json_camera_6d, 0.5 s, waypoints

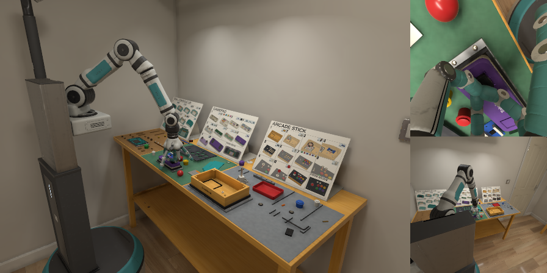R -176 146 1386, 0 95 32, -62 -25 74, 0, tips 0 -5 127, 100 -33 139, 6 5 127, -6 5 127, -100 -33 139. Base. Camera 1465, 1 -95 -31
{"arm": {"position": [-0.176, 0.146, 1.386], "rotation": [-0.782, 0.194, -0.593, -0.623, -0.249, 0.741], "gripper": 0.000, "thumb": [0.000, -0.005, 0.127], "index": [0.100, -0.033, 0.139], "middle": [0.006, 0.005, 0.127], "ring": [-0.006, 0.005, 0.127], "little": [-0.100, -0.033, 0.139]}, "base": [0.000, 0.000, 0.000]}

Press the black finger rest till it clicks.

{"arm": {"position": [-0.177, 0.123, 1.379], "rotation": [-0.781, 0.188, -0.595, -0.624, -0.252, 0.740], "gripper": 0.020, "thumb": [0.000, -0.018, 0.134], "index": [0.113, -0.037, 0.129], "middle": [0.010, 0.014, 0.133], "ring": [-0.010, 0.014, 0.133], "little": [-0.111, -0.036, 0.131]}, "base": [0.000, 0.000, 0.000]}
